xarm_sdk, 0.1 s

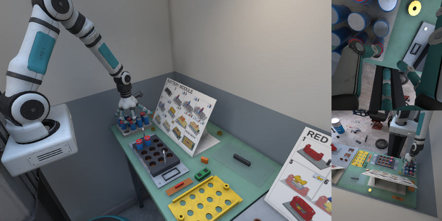R 452 193 104, 0 -1 -100, -58 -81 1, 45, tips 0 -31 147, 113 -36 129, 18 25 147, -18 25 147, -109 -35 133. Base. Camera 234 -721 656, 38 78 -49, 87 -48 -10
arm.set_servo_cartesian([451.7, 192.9, 104.3, 179.4, -0.3, -35.7])
arm.set_gripper_position(244)
arm.move_thumb(0.0, -30.8, 146.6)
arm.move_index(112.7, -36.3, 129.4)
arm.move_middle(18.1, 24.9, 146.6)
arm.move_ring(-18.1, 24.6, 146.6)
arm.move_little(-109.0, -35.4, 132.7)
base.move(0.0, 0.0, 0.0)

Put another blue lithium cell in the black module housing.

arm.set_servo_cartesian([456.5, 217.8, 99.2, 179.7, 0.3, -38.2])
arm.move_thumb(0.0, -30.5, 146.5)
arm.move_index(112.7, -36.2, 129.7)
arm.move_middle(18.4, 25.4, 146.6)
arm.move_ring(-17.7, 23.9, 146.1)
arm.move_little(-113.9, -36.7, 127.9)
